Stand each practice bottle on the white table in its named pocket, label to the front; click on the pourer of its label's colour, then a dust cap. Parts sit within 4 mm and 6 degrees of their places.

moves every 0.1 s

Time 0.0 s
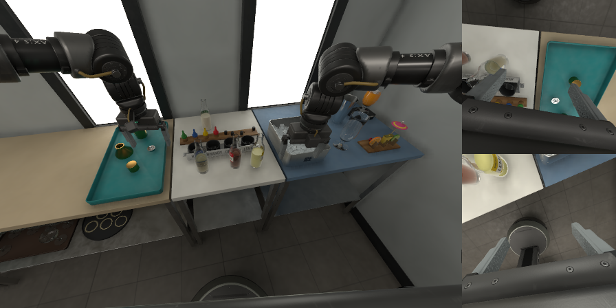C547 R557610346500600500600500505110e608526316 L429606357500600500400500495110e393519310

hold
B503500495
B511500482
L501500501 B522499465
R503502503 L503501504 B532499450
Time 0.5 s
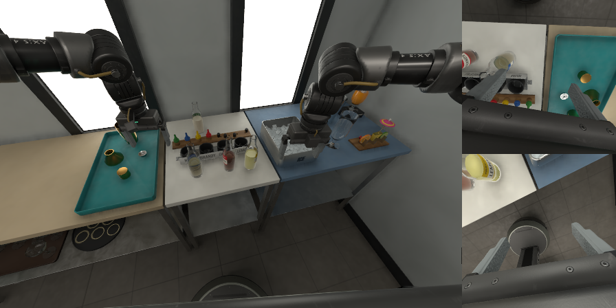C547 R558609346500600500600500505110e607526318 L429605357501600501400501495110e392519308

B540498439
L503502504 B543497433
B543497431
R501499497 B541498437
B535498447
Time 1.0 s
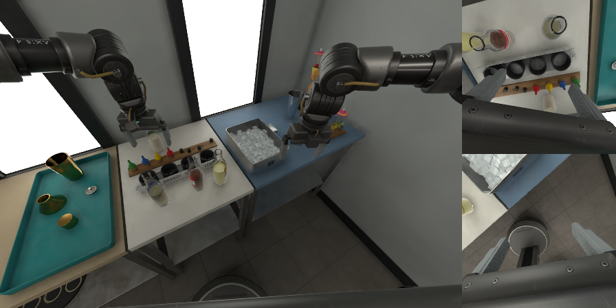C547 R558610345500600500600500505110e606526316 L429606357500600500400500495110e391519306

B527499458
R498499499 B516499475
R498498498 L498498497
R497497497 L497498495
hold
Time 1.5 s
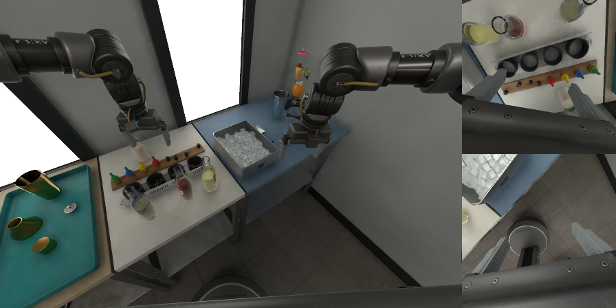C547 R557610346500600500600500505110e608526316 L429606357500600500400500495110e393519310

hold
hold
hold
hold
hold
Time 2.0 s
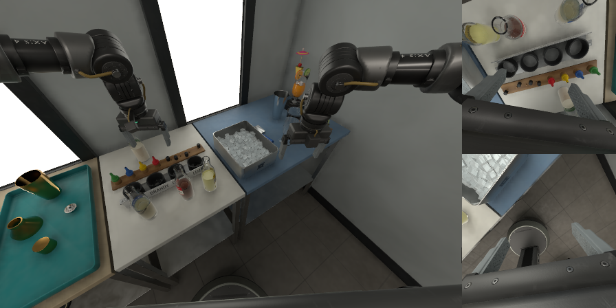C547 R557610345500600500600500505110e608526316 L429606357500600500400500495110e392519310

hold
hold
hold
R507496495500499500500e506492494 L505501498500511500495
R514490487500497500500e513483486 L509502495500523500487
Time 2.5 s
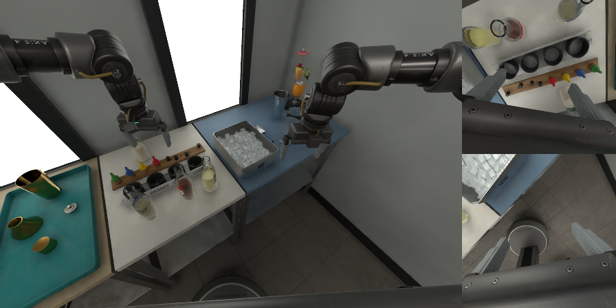C548 R559609344500600500600500505110e609525315 L430606356500600500400500504110e393519309

R525482476500495500500e522471474 L514502491500536500500
R532478470500494500500e527467466 L518502488500545500478
R530479472500495500500e526473467 L520503488500550500500
R522485479500496500500e520485476 L520504488500550500492
R511493490 L520504489500550500500
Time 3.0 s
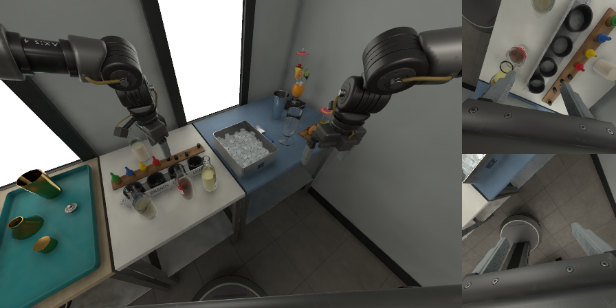C547 R571601333500600501599500514110e620513302 L439608351500600500431500573080e397516311

R504498497499499500500 L519505490500550500491
L519505490500550500500
L519504489500550500492e515492502
L520503488500550500500e516490501
L520503488500550500495e516491501
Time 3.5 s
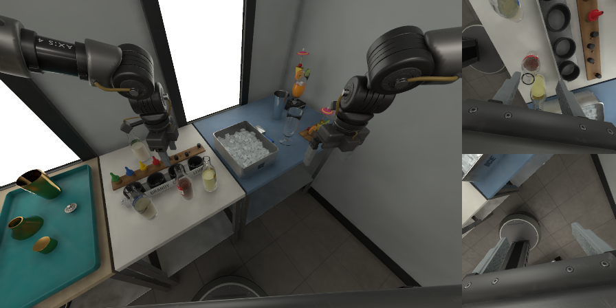C547 R571600332500600500599500514110e621513301 L448610346500600500510500599058e403512312

L516503490499542500500
L512503493500533500500
L506502497500519500500
hold
L500499500
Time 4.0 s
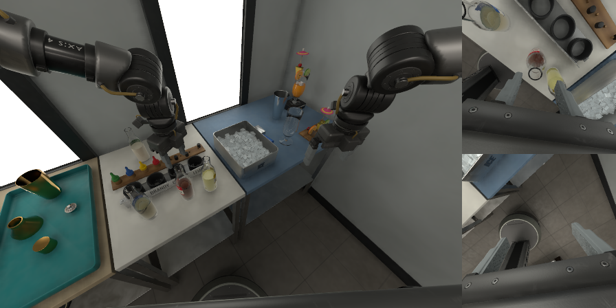C547 R571600332500600500599500514110e621513301 L453611343500600500548500588058e408511312

hold
hold
L499510497
L499521494
L499531494
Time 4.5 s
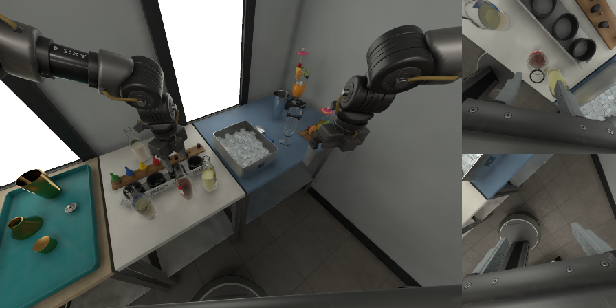C547 R571600332500600500599500514110e621513301 L452615342500600500547500588058e407513313

L499535498e496530512
L500531500e496530511
L500524500e497523508
L500513500e500510504
L500505499
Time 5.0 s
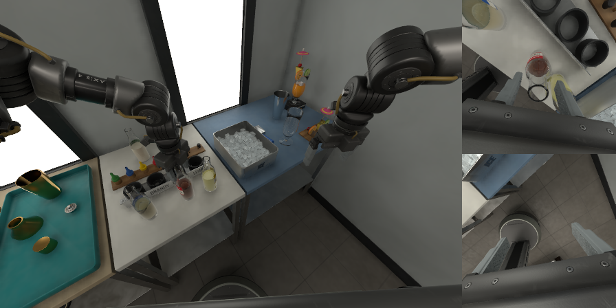C547 R571601332500600500599500514110e621513301 L452627341500600500547500588058e406524317

hold
L501499500500500500460
L500499500500500500460
L500500500500500500460
L500500500500500500460
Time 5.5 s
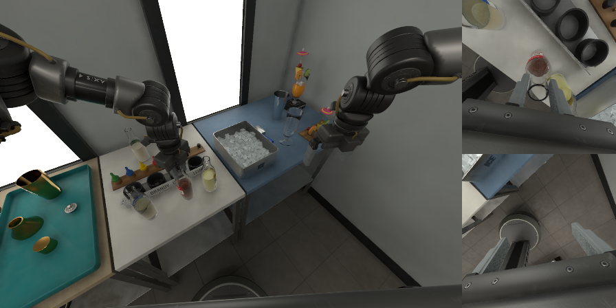C547 R571601332500600500599500514110e621513301 L452628342500600500547500588030e406524318

L500500500500500500466
hold
hold
hold
L500491500
